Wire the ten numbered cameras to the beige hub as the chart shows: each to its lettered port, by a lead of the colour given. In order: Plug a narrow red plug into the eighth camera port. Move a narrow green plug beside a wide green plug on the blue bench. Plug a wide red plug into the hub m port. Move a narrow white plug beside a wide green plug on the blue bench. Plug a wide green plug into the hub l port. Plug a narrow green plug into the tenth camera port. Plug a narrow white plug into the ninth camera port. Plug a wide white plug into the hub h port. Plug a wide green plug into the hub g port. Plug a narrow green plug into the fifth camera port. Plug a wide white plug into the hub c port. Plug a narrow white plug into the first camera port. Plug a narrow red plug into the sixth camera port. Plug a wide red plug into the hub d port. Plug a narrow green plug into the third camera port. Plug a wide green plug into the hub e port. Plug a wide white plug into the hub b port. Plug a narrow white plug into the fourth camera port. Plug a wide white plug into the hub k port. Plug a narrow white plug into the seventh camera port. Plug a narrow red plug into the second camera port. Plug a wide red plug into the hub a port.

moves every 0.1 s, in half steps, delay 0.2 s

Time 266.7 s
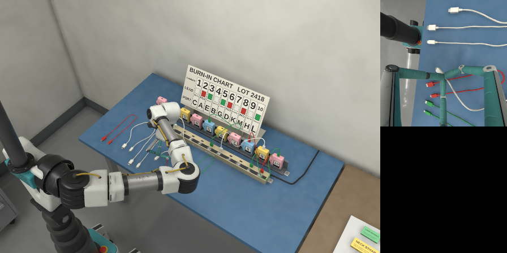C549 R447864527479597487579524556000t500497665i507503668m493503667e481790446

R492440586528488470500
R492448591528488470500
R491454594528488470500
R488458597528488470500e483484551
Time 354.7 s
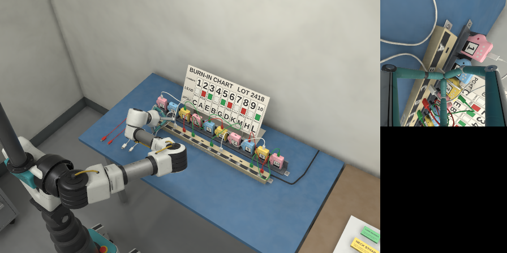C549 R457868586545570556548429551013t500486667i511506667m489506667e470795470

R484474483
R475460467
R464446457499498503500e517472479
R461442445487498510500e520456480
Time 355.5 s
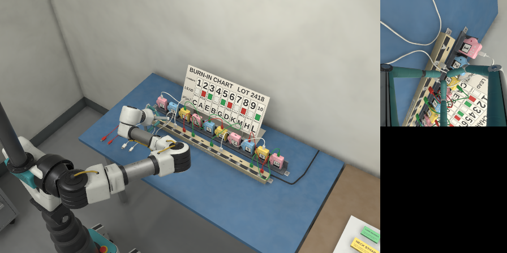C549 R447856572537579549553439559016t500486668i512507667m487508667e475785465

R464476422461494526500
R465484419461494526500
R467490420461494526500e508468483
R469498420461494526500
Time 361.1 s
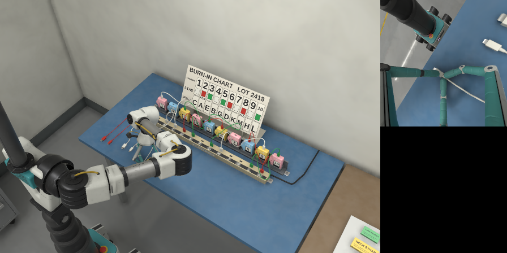C549 R425879521480592467548539579009t500484667i508504667m492504667e475788463

R506450515t500505500e501472506
R504466509t500505500
Rt500505500
Rt500505500
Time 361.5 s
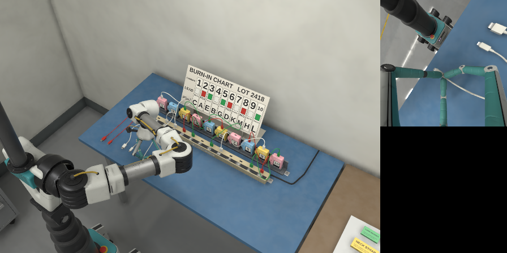C549 R426870523480592467548539579004t500492667i508504667m492504667e475783464

Rt500500499i499500500m501500500
Rt500503498i495497498m505497498
Rt500505496i491495495m509495495
Rt500507496i489494494m511494494
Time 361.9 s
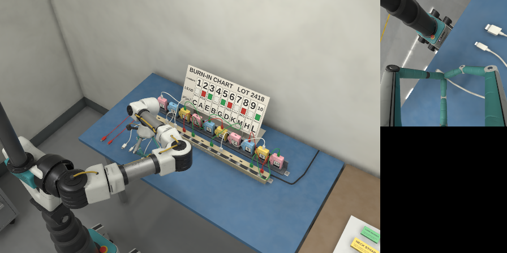C549 R426869523480592467548539579002t500495667i507504667m492504668e475783464

hold
R499492503502500499500
R513464514515500494500
R530436528528498490500
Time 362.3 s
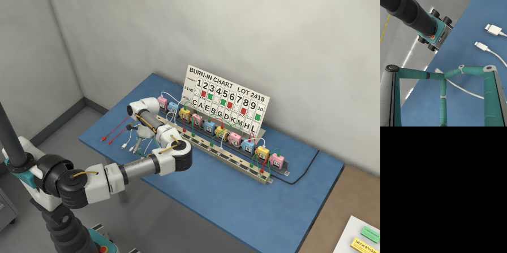C549 R426869523480592467548539579000t500497665i507503667m493503668e475783464

R548422540537498486500
R560426548542498486500
R572436554543498483500
R578442558544496485500e518476446
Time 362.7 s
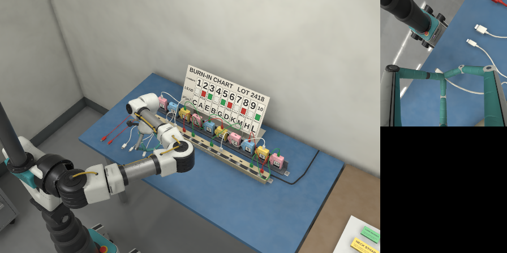C549 R435858531487598486549519585000t500497665i507503667m493503668e479777457

R581448560543496483500
R581456560541496484500
R581464560541498484500
R582468562542498486500
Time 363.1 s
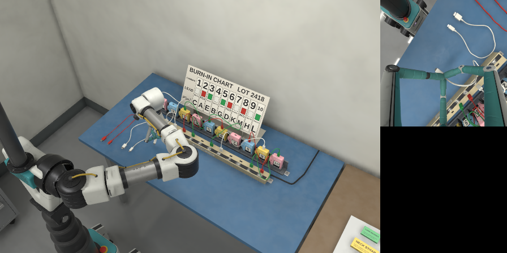C549 R448850542495600509548495588000t500497665i507503667m493503668e482774448

R585470563544498485500
R585474565543496483500e509516455
R586480567543498483500e506518460
R584486568543498483500
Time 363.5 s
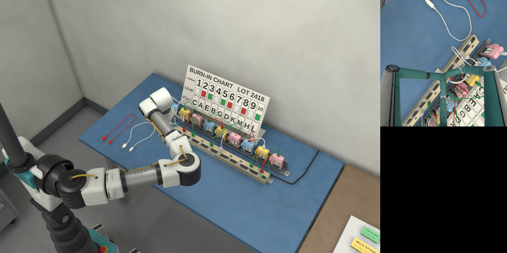C549 R466844557504593537545465583000t500497665i507503668m493503668e483776441

R584492568543498483500
R584498568543498483500
R582512571537498486500
R576526569532498488500
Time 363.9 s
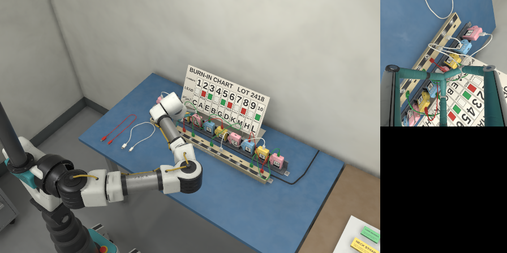C549 R480842569511582556540444573000t500497665i507503668m493503668e484781437

R557538556521498493500e492536521
R537540539
R515526520
R503514507
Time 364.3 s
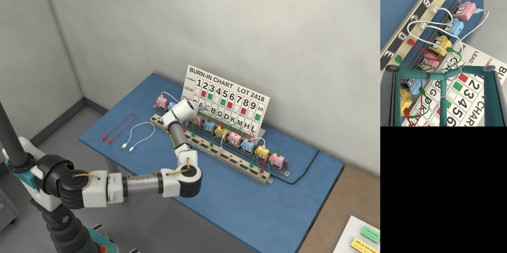C549 R494847582515570570535431563000t500497665i507503668m493503668e482787440

hold
hold
hold
R496502500503504492500
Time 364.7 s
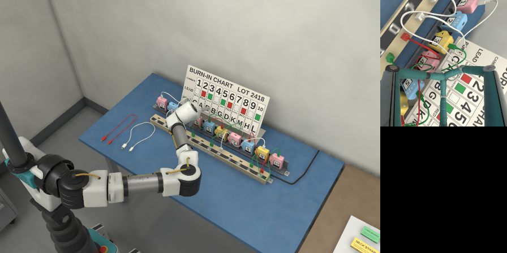C549 R495849583515570570535430562000t500497665i507503668m493503668e482789441

R494506501504508485500
R494510501
R494508501
hold
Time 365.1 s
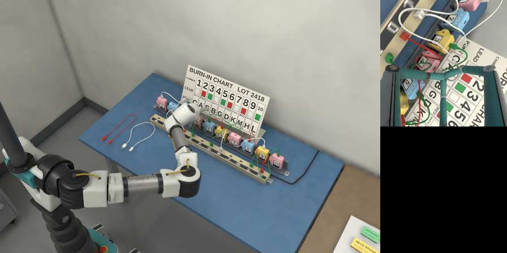C549 R495850583522567571532427560000t500497665i507503668m493503668e481792441

hold
R497502499
hold
hold
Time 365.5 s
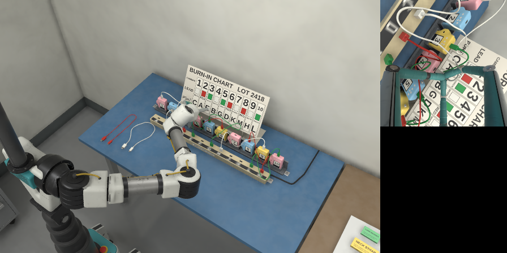C549 R495850583522567571532427560000t500497665i507503667m493503668e481792441

R497496499
R497492497
hold
R496492495500502500500
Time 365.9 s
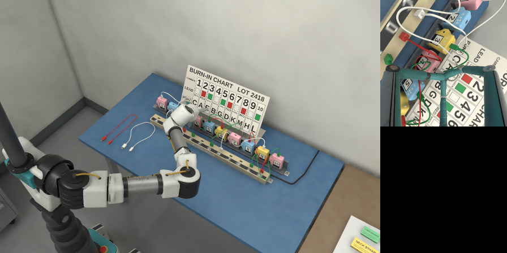C549 R495850583522567571533427560000t500497665i507503668m493503668e481792441

R497496497
hold
R497504499
R497506499
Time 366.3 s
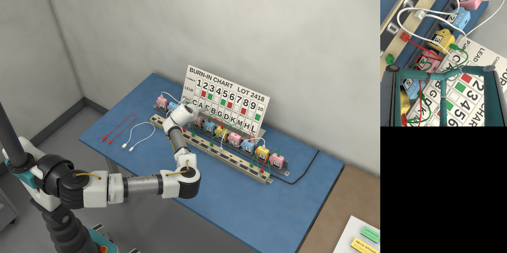C549 R495850583522567570533427560000t500497665i507503668m493503668e481792440

R497506499
R497506499
hold
hold
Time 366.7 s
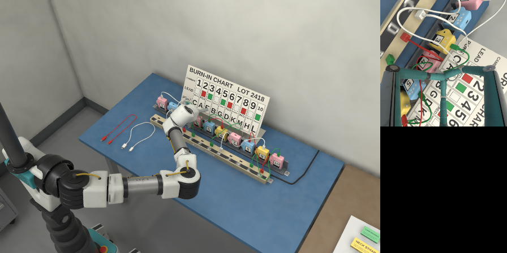C549 R495850583522567570533427559000t500498665i507503668m493504668e481793440

R497510499
R497514499
R497520499
R498524496
R498528496
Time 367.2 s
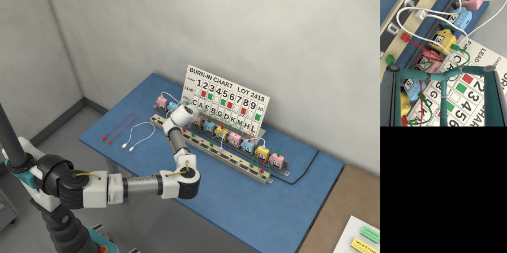C549 R495851583523567571533426559000t500498664i507504668m493505667e481793441

R498528496
R500528496
hold
hold
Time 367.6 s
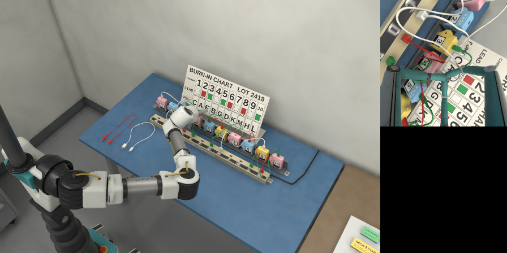C549 R495853582523567571533426559000t500499664i508504668m494506667e481794440

hold
R499518498
hold
hold
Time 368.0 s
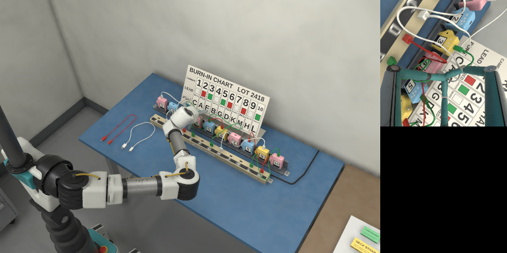C549 R495853582522567571533426559000t500499663i508505667m494506667e481794440

R499508498t500501499i490494494m508493495
R497498499t500495502i496497497m502496498
R497494499t500489503i502501499m496500500
Rt500488504i505503500m494502501
R497494497t500489504i506504501m494503501
R496492495t500493502i504503501
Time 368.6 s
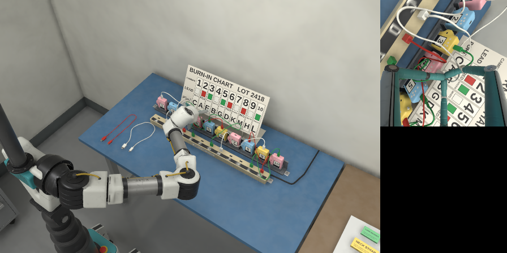C549 R495853582522568570533427560009t500489666i509505667m491506667e481794440

R493486488i501501500m499500500e505488487
R490476478
R485460461
R476448445498500501500t500501500
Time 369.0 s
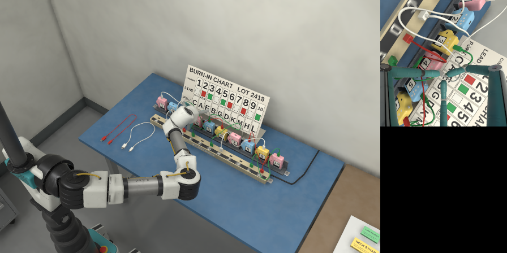C549 R494851581523567570533427560018t500483668i513507667m487507668e482792438

R453452433487500506500t500502499
R426464432474502511500t500503499
R404478441463502516500e506454508
R391488452460502518500e502454534
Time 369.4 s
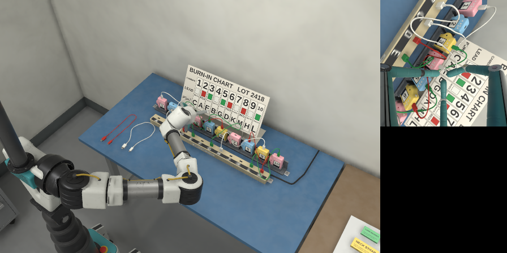C549 R487843570521572566536432564017t500484668i513507667m487507667e484787431

R384496464460502518500e497460558
R381500472459504516500
R380506481459504516500
R380508485459504516500
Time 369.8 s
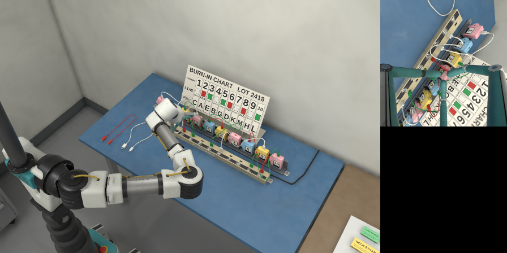C549 R470843561514586550542449575016t500485667i513507667m487507667e483780439

R380512490460504518500
R381516493460502518500
R381522498460502518500e463490599
R382526499462502517500
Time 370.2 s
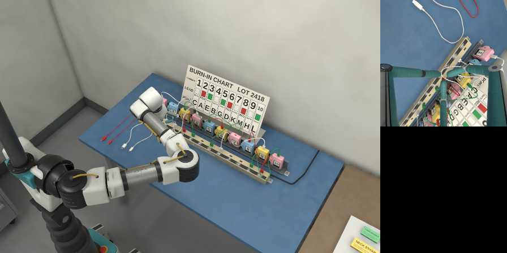C549 R446847557505597524549477584016t500485667i513507667m487507667e479777456

R385532502462504517500
R388538503462504517500
R391546506462504517500
R396556506462504517500
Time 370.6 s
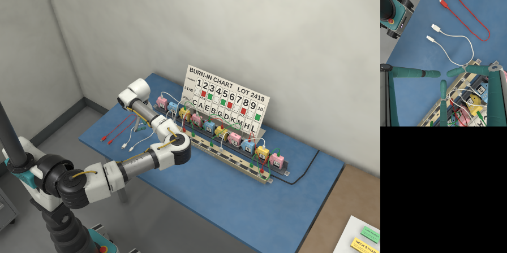C549 R427852556496600503551500586016t500485667i513507667m487507667e471778474

R407568508462504517500
R423576508465504515500
R446574506476502510500e444542551
R468564501
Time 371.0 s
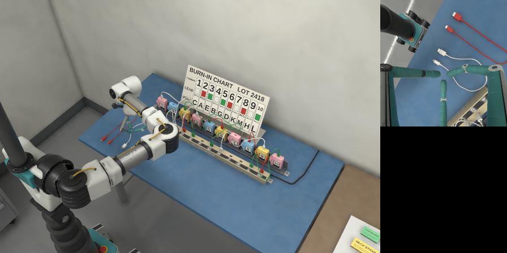C549 R407864556484596476552528581016t500485667i513507667m487507667e458786490

R486540497496500502500
hold
hold
hold
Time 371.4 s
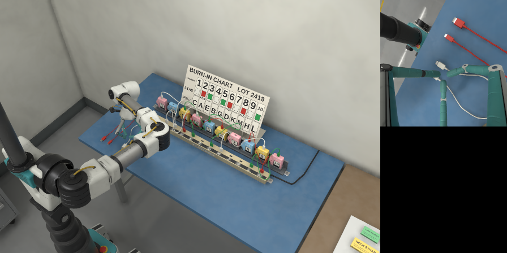C549 R403873555482594471551534579016t500485667i513507667m487507667e453790493

hold
Rt500502502
hold
Rt500492503
Rt500492503
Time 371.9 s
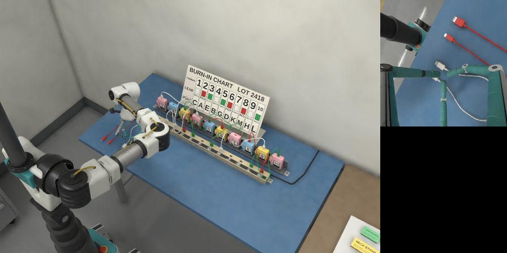C549 R403873555482594471551534579016t500486669i513507667m487507667e453790493

Rt500492503
Rt500492503
Rt500492503
Rt500491503
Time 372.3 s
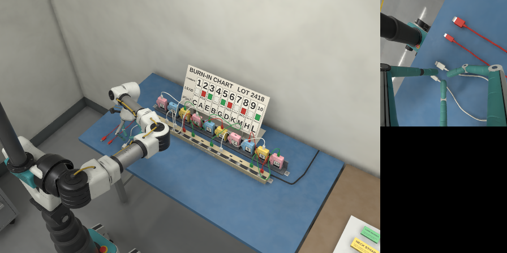C549 R403873555482594471551534579021t500478672i513507667m487507667e453790493

Rt500492502
Rt500493502
Rt500495502
Rt500496502
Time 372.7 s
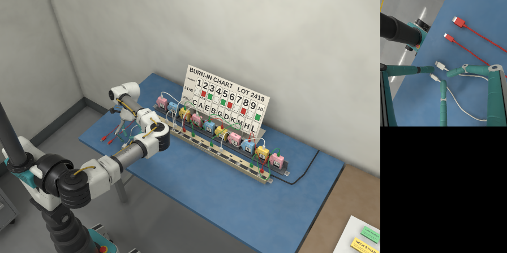C549 R403873555482594471551534579030t500465676i513507667m487507667e453790493

Rt500497502
R496504500t500497502
R485530491t500497502
R478558484500498500500t500497502
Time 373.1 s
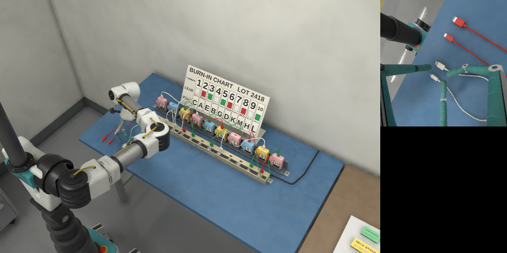C549 R403873555482594471551534579034t500460679i513507667m487507667e453790493

R479560483t500497502
R487540490t500497502
Rt500497502
R497504499t500496502
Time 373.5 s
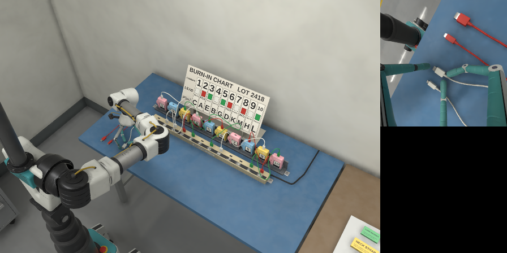C549 R400883553482594471550534579036t500455682i513507667m487507667e452795492

R497502499t500496502i500500501
Rt500496502
Rt500496502
Rt500515492i498500501m502500501
R497500499t500519486i496498501m504499501
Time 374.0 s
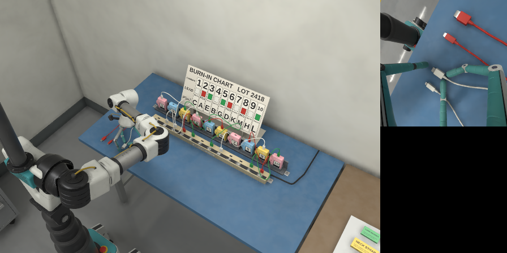C549 R400883553482594471550534579039t500450685i513507667m487506667e452796492

R500498500t500515486
Rt500507491i496498501m504498501
Rt500505495i496498500m504498500
R498498501t500505498i496498500m505498500
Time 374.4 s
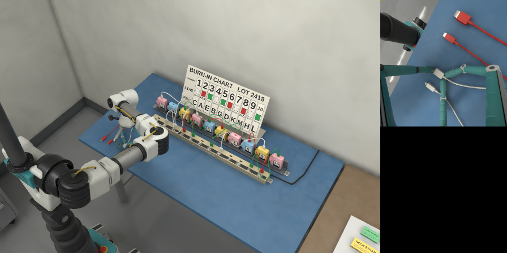C549 R400883553482594471550534579022t500468670i509505667m491505667e452796492

R499498503t500505500i499500500m501500500
R499500503t500505501i500501500
R499500503t500505500
R498494501t500505500
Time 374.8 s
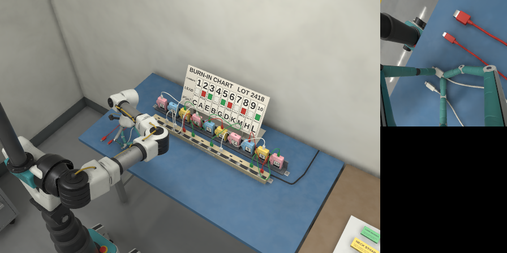C549 R401883554482594471550534579014t500475668i507503668m493503668e452796493

R498488501t500506500m500501500
R498478501t500505500
R501468502t500505500
R502456504t500505500
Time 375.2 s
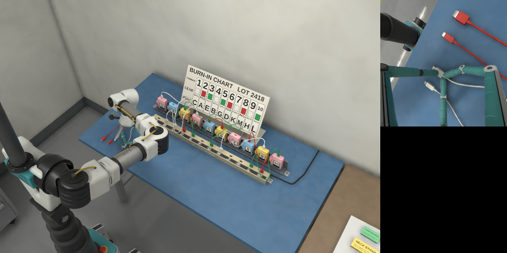C549 R401881554482594471550534579010t500483668i508504668m492504668e452795493

R503448507t500505500
R505446511t500505500e502468505
R506452513t500505500
R504466509t500505500
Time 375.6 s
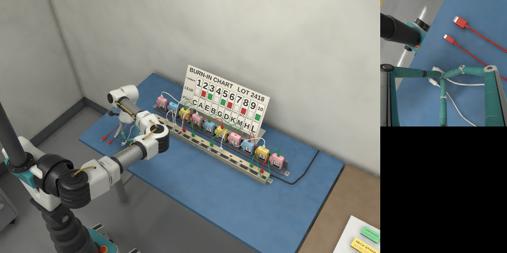C549 R402873555482594471550534579005t500490668i508504668m492504668e453791493

Rt500505500
Rt500501499i498499499m502499499
Rt500503497i494497496m506497496
Rt500505495i491495494m509495494
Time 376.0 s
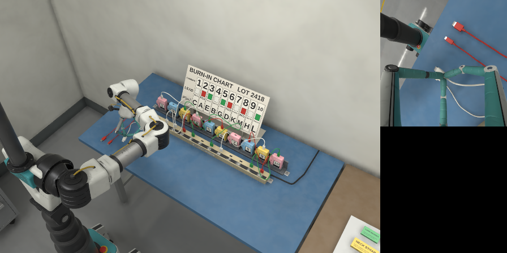C549 R402869556482594471550534579002t500495668i508504668m492504668e453788494

Rt500506496i490495494m510495494
Ri490495494m510495494
R504494498502500499500
R536478493510500493500
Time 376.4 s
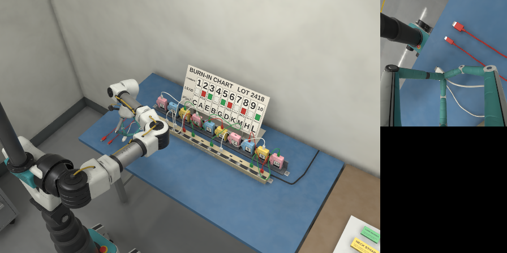C549 R402869556482594471550534579000t500496665i507503667m493503667e453788494

R572460484519502487500
R602456473524502485500t500504498
R613462464526502484500
R619470457526502484500e579470396
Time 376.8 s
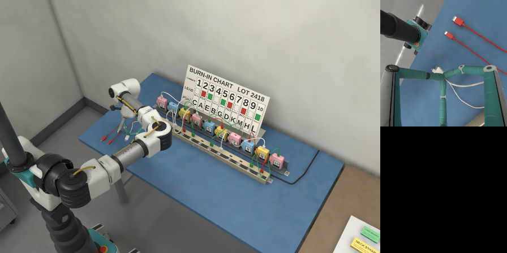C549 R413864555487597480553524582000t500497664i507503667m493503667e461784486

R618476455527502482500
R617478453525502482500
R615480454525500482500
R616482456525500482500
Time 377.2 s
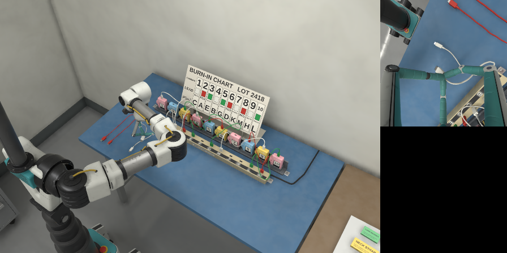C549 R433860549496600495555506583000t500497664i507503667m493503667e475780466

R615484454525502482500
R615486454525502482500e532496379
R615486454525502482500e525496378
R616486456527502482500e518500376
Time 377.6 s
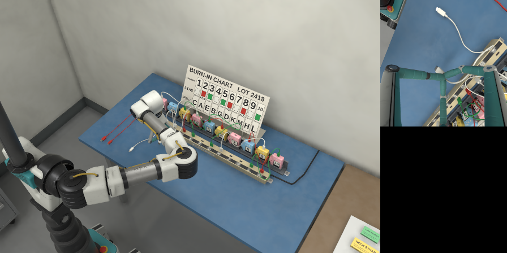C549 R458857541507599513555485582000t500497664i507503667m493503667e482779445

R614490456527502482500e510506380
R616490456525502482500e504506385
R616490456525502482500e498506385
R615490458525502482500e493506394
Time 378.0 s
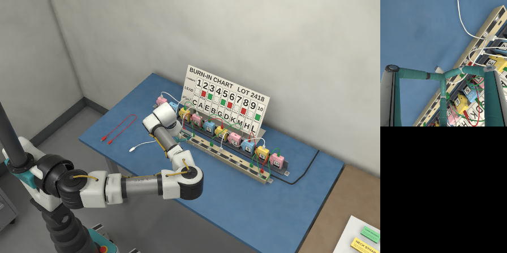C549 R480855534518594529554466577000t500497664i507503667m493503667e485779424

R615494458527502482500e488506398
R616494460527500482500e484504404
R618496459527500482500e482506414
R618498461528502483500e481504421
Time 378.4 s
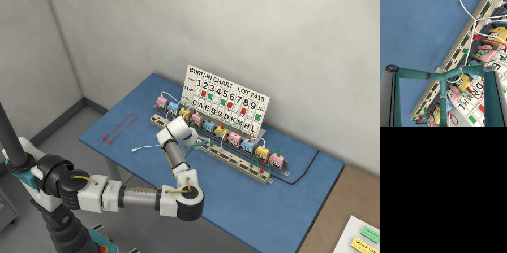C549 R499854529527587541551451571000t500497664i507503667m493503667e483780406

R619502463528502483500e482502434
R621506467528502483500
R620512469525502482500
R617524477519500487500
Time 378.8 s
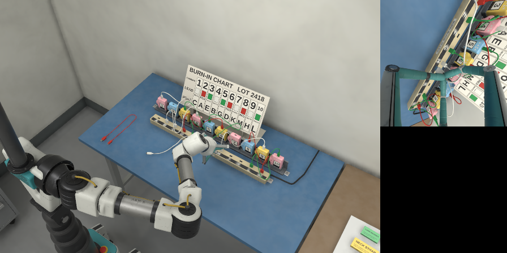C549 R525854522536575556545434560000t500497664i507503667m493503667e480781394

R608536487
R579544500505500496500
R545546509
R516530506
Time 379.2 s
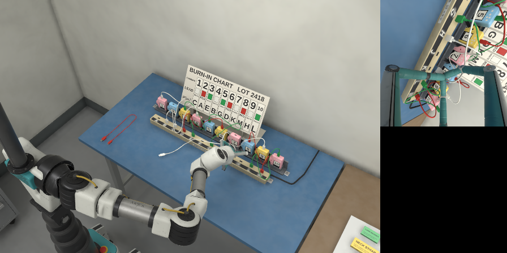C549 R545860520540568562541427554000t500497664i507503667m493503667e480783395

R503512503
hold
hold
hold
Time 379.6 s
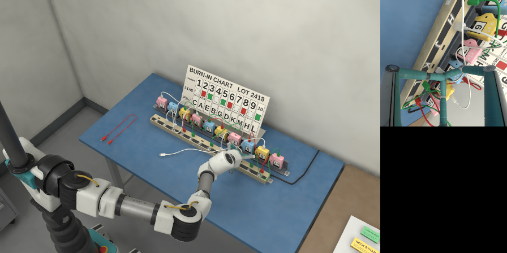C549 R548864521541568562541426554000t500497664i507503667m493503667e480785397

hold
hold
R496496502
hold
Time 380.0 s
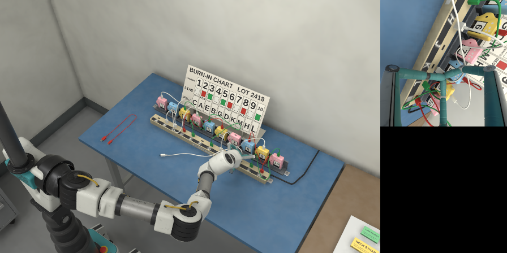C549 R547864521541568562541426554000t500497664i507503667m493503667e480785397

hold
hold
hold
hold
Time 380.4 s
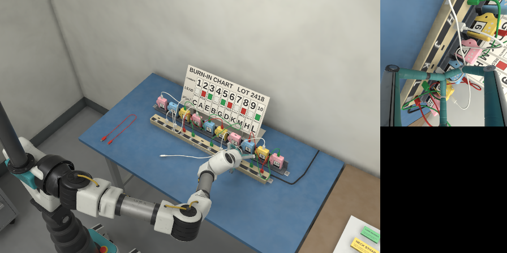C549 R547864521541568562541426554000t500497664i507503667m493503667e481785398

hold
hold
hold
hold
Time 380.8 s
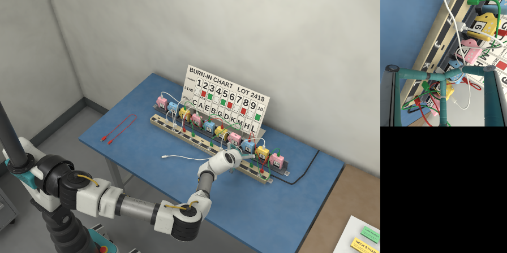C549 R547864521541568562541426554000t500497664i507503667m493503667e481785398

hold
hold
hold
hold
